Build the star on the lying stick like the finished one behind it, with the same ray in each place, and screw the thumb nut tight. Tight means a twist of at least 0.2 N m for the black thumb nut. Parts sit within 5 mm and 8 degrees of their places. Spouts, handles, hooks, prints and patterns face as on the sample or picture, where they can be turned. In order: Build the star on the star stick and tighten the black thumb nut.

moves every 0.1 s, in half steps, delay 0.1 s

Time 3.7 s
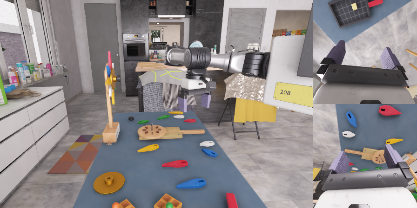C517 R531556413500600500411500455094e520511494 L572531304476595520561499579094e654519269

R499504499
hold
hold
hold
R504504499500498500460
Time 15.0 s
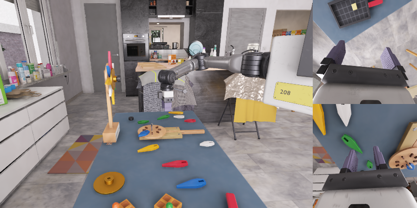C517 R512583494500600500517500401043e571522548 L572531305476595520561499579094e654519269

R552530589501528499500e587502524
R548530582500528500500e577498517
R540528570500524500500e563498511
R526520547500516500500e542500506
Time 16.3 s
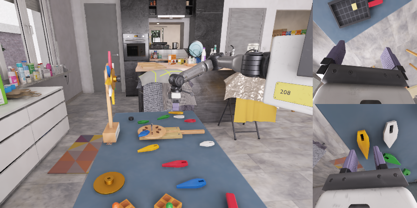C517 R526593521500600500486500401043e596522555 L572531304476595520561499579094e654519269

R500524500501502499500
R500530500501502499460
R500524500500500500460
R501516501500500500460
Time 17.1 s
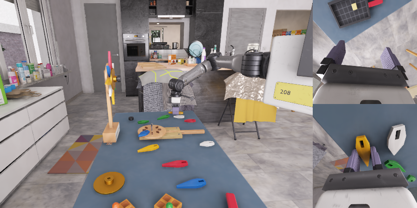C517 R527600521500600500485500401029e594522555 L572531305476595520561499579094e654519269

R500500500500500500500
hold
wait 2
R499486496500506500500e507504502
R496468490500512500500e506508500
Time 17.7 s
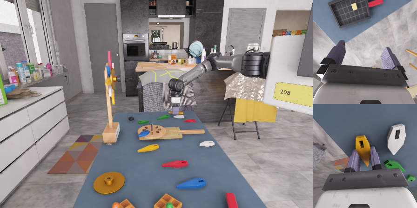C517 R526600521500600500485500401028e594522555 L572531304476595520561499579094e654519269

R496454482500522500500
R493448473500530500500
R491464470500536500500
R489484469500538500500
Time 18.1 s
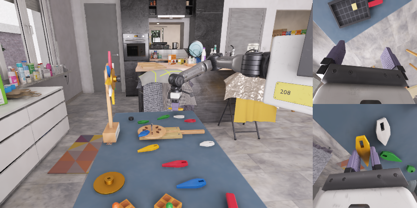C517 R525590517500600500470500405028e595523555 L572531305476595520561499579094e654519269

R491496467500538500500e476508495
R492500469500536500500
R492500469500536500500
R492500469500538500500
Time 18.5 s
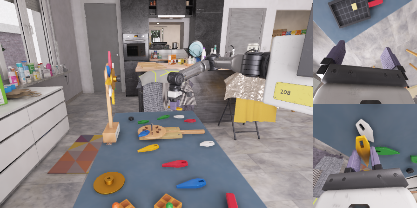C517 R523588510500600500444500417028e590523554 L572531304476595520561499579094e654519269

R491500467500538500500
R491500467499538499500
R492500469499538499500e473504492
R492500469500538500500e477510494
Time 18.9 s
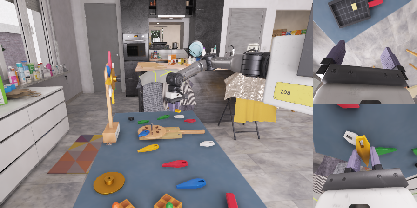C517 R522588503500600500422500437028e583523553 L572531304476595520561499579094e654519269

R491500467499538501500e472502491
R491500467499538501500e472496491
R492500469500536500500e471498490
R492500469500538500500e469500488
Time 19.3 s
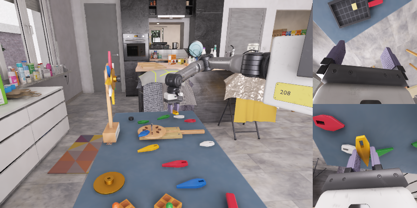C517 R520588496500600500407500462028e577524551 L572531304476595520561499579094e654520269

R491500467500538500500e468500487
R491500467500538500500e468498487
R491500470500538500500e471498487
R492500469500538500500e471498487
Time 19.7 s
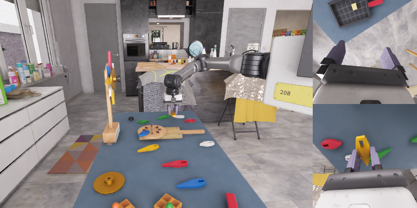C517 R518588488500600500400500490028e570523548 L572531305476595520561499579094e654520269

R492500469500538500500e472502485
R491500467500536500500e469498485
R491500467500536500500
R492500469500538500500
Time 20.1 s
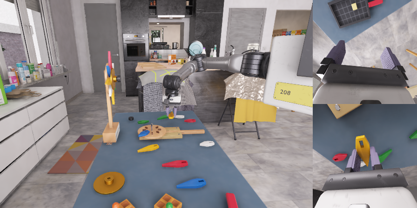C517 R516588481500600500402500519028e564523545 L572531305476595520561499579094e654519269

R491498470500538500500
R491500470500538500500
R491500467500538500500
R492500466500538500500
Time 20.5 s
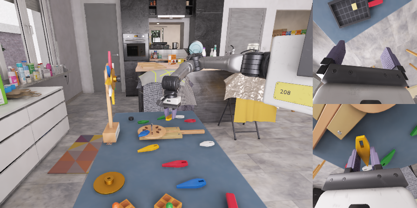C517 R514588475500600500411500546028e557522541 L572531305476595520561499579094e654519269

R492500469500538500500
R492500469499538501500
R491500467499538501500
R491500467500538500500
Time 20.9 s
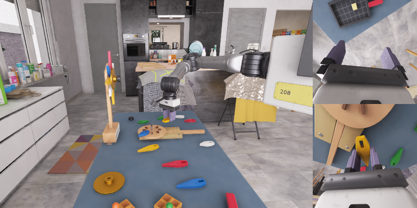C517 R512589467500600500429500570028e551521536 L572531304476595520561499579094e654519269

R492500469500538500500
R492500469500536500500
R492500469500536500500
R492500469500538500500
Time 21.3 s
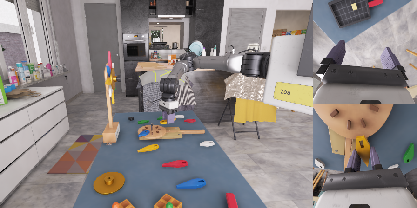C517 R510589459500600500455500589028e543521530 L572531305476595520561499579094e654519269

R491498467500538500500
R489498469500538500500e472494474
R491500473500534500500e476494475
R493502476500528500500e481496480
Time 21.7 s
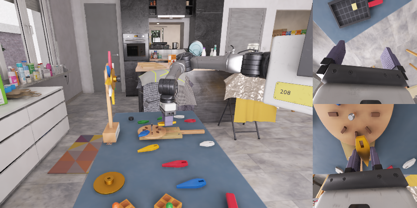C517 R508588452500600500482500598028e538520524 L572531304476595520561499579094e654519269

R498508483500520500500
R497512491500510500500
R500510497
hold
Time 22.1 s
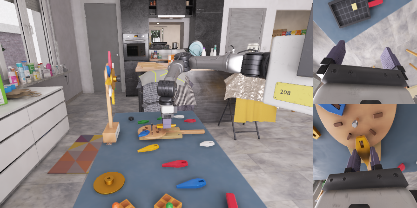C517 R507590449500600500494500600028e536520522 L572531304476595520561499579094e654520269

hold
hold
hold
R500504500
R500508500
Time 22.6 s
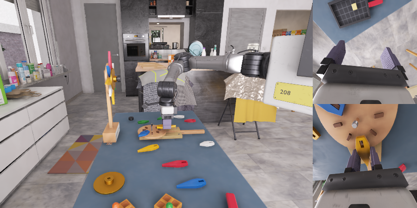C517 R508590449500600500494500600028e536520522 L572531304476595520561499579094e654520269

R500512500
R500516500
R500514500
R500508500499502501500
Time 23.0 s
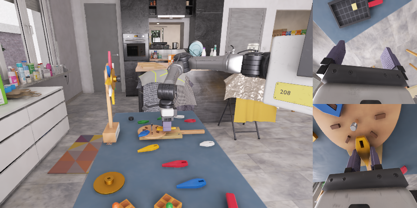C517 R508594449500600500494500600028e535521521 L572531304476595520561499579094e654520269

hold
hold
R500502500500500500510
R500502500500500500505
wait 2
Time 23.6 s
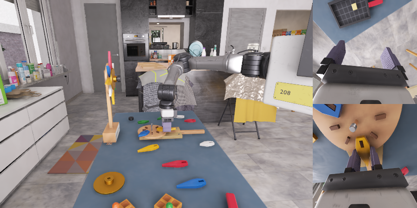C517 R508594449499600500495500600028e535521522 L572531305476595520561499579094e654520269

hold
hold
R501488501
R503476506500500500511
R507474521500500506500
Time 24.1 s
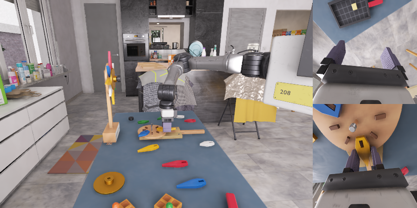C517 R508593449499600500495500600033e536521522 L572531304476595520561499579094e654520269

R512480541500502511500
R521490565500504520500
R528498584500506525500
R532502591501506527500
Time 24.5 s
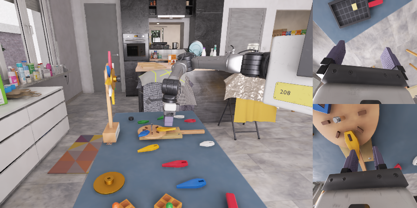C517 R510589458490600499497500600044e544521531 L572531304476595520561499579094e654520269

R531504593501506527500
R529504591499506528500e622514563
R531502593499506528500e629510556
R531502593501506527500e631508544
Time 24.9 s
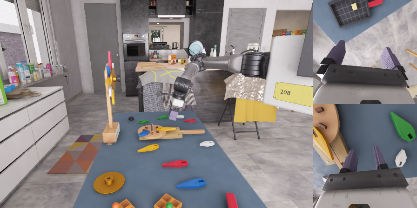C517 R517589479470595500501500600044e569523547 L572531304476595520561499579094e654519269

R531502593504506527500
R527502580502504526500
R521502565502504520500
R513500543501502513500
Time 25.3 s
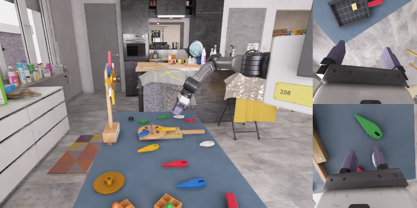C517 R524590500449586503506500600044e602524556 L572531305476595520561499579094e654520269

R505500520500502506500
hold
R499500501
hold
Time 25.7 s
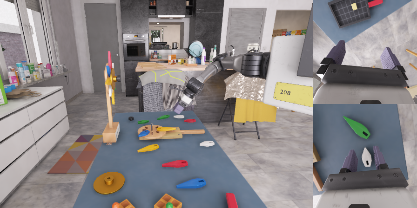C517 R525590504446584504507500600044e605524556 L572531304476595520561499579094e654520269

hold
hold
hold
R500506500499498501500
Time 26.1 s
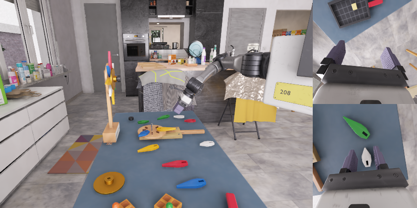C517 R525590504446584504507500600044e606524556 L572531305476595520561499579094e654520269

R500514500
R500524500
R500530500501498501460
R500526500501498501460
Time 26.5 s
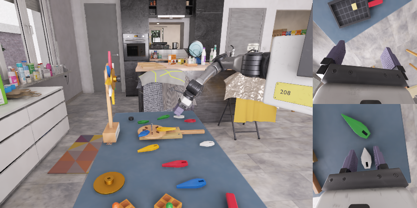C517 R525594504445584503506500600044e605525556 L572531305476595520561499579094e654520269

R501518499500500500460
hold
R500502500
R500500500500500500462
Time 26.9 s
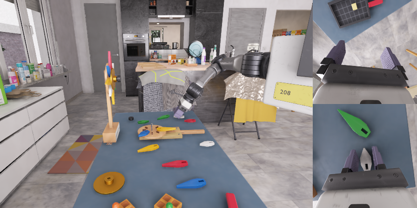C517 R525597504445583503506500600033e604526556 L572531304476595520561499579094e654520269

R500500500
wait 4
R489486491500504500500
R478472480500508500500
R460458464500516500500
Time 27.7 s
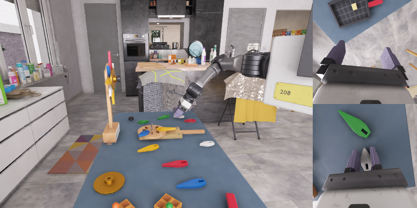C517 R524595503445584504508500600028e601526555 L572531305476595520561499579094e654520269

R444450451500522500500
R433462442500526500500
R429480438500528500500
R426492435500528500500
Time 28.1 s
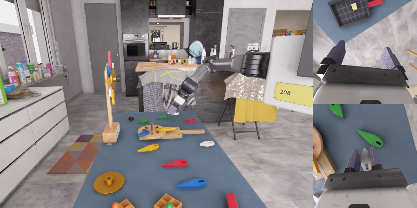C517 R511587492447584513525500597028e576526550 L572531305476595520561499579094e654520269

R426498435500528500500
R428500434500528500500
R428500434500528500500
R428500434500530500500e393470409 Le499500499
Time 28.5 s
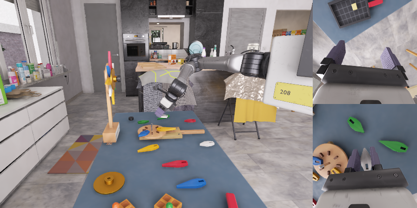C517 R497586479450584523543500590028e553522539 L572531305476595520561499579094e654520269

R429502435500528500500e407472406
R435504441500524500500e424484412
R447508451500520500500e445494428
R468508467500514500500e464494448
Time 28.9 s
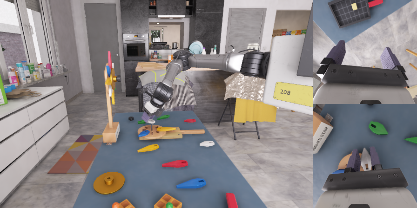C517 R481587465457584534561500579028e533517518 L572531304476595520561499579094e653520269

R486506486500508500500
R494502497
hold
hold
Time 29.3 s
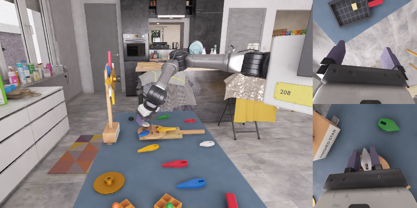C517 R477588460459584537567500574028e528517511 L572531304476595520561499579094e653520269

hold
hold
hold
R500504500
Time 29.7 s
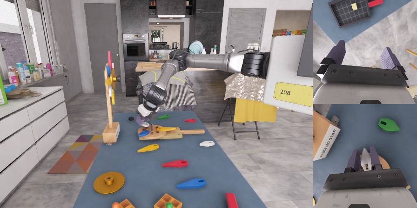C517 R477588460459584536566500575028e528517511 L572531304476595520561499579094e653520269

R500508500501498501500
R500512500
R501516499
R500514500
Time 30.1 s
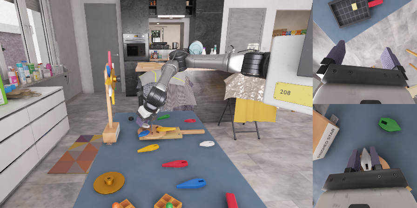C517 R477590460458583537566500575028e528517511 L572531304476595520561499579094e653520269

R500508500
R500504500
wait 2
R500502500500500500510
R500502500500500500505
hold
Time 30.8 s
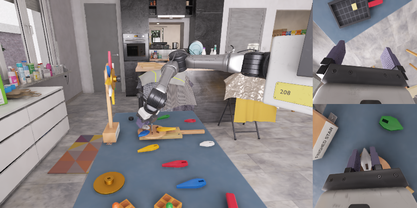C517 R477591460458583536566500575028e527518510 L572531305476595520561499579094e653520269

hold
hold
hold
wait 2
R501484499500500500511
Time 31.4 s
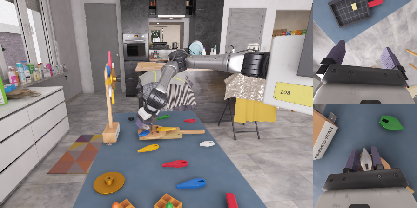C517 R477592460458583536566500575033e527518510 L572531304476595520561499579094e653520269

R506468497499498499500
R521454488496492496500
R539450477493484493500
R560464464490476487500
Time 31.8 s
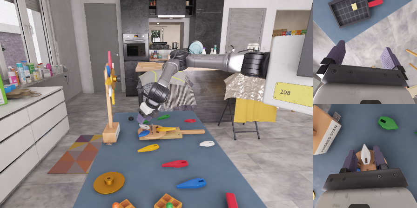C517 R480584458458585533562500578044e529516513 L572531305476595520561499579094e653520269

R574486456490472484500
R580498453490470481500e506494506
R582502452490468481500e503492503
R580502453490468481500
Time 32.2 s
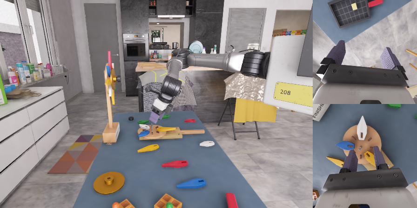C517 R497580449464591518544500590044e532515516 L572531304476595520561499579094e653520269

R582504455492468480500
R583504454495468480500
R583502454496468479500
R583506454496468479500e482492473
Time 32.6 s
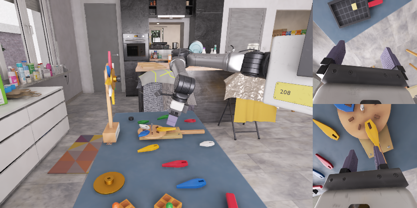C517 R517581437476597505518500598044e530515514 L572531304476595520561499579094e653520269

R582510455496470479500
R583522456499470479500
R581534458500470480500
R574540459500472480500
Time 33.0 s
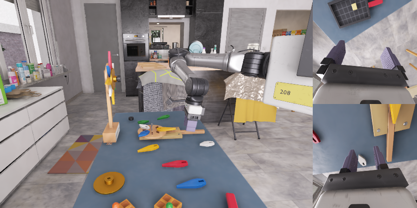C517 R533585429489599500497500600044e526514508 L572531305476595520561499579094e653520269

R564540466500474483500e473512443
R541530480500484489500e484512457
R519516490500492494500e492506480 Le501498499
R507508499e497504491
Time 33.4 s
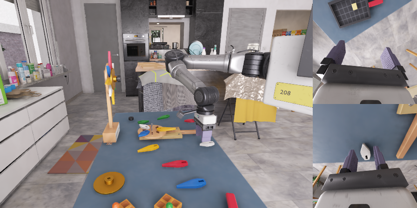C517 R545592423500600500481500598044e521517496 L572531304476595520561499579094e653520269

Re500502497
hold
hold
hold
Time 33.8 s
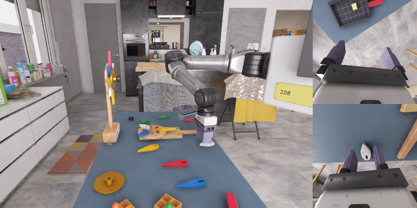C517 R545593423500600500480500598044e520518495 L572531304476595520561499579094e654520269

R500500500
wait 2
R500506500
R500514500
R500524500
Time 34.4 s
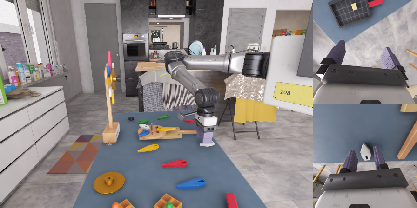C517 R545594423500600500481500598044e520518495 L572531305476595520561499579094e654520269

R501530499500500500460
R501526499500500500460
R500516500501500501460
R499508501
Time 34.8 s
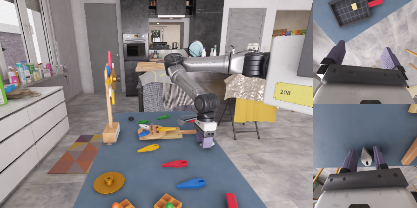C517 R546599423500600500481500598041e520522494 L572531304476595520561499579094e654520269

R499502501500500500463
R500500500
hold
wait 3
R496484501500494500500
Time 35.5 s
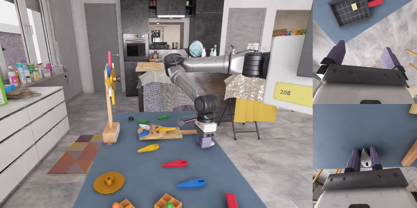C517 R545600423500600500481500598028e520522493 L572531305476595520561499579094e654520269

R491468503500488500500
R486454505500478500500
R479448507500468500500e509464521
R477464508500464500500e510472516
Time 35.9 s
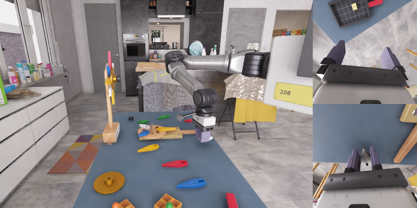C517 R543592423500600500468500595028e520519496 L572531304476595520561499579094e654520269

R474486508501464499500e507486516
R474496508500464500500e507492513
R474500508500462500500
R476500509500462500500
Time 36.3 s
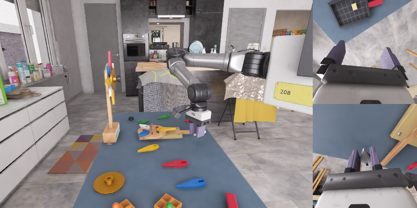C517 R538588425500600500443500582028e522514500 L572531304476595520561499579094e654520269

R476500509500462500500
R474500508500462500500
R474500508500462500500
R476500507500462500500
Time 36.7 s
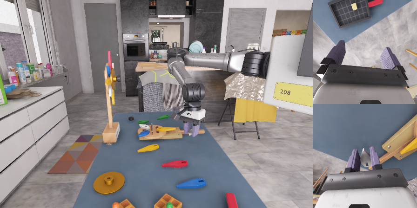C517 R532588427500600500422500562028e524514503 L572531305476595520561499579094e654520269

R477500508500462500500
R476500509499462501500e506492506
R474500508499462501500
R474500508501464501500
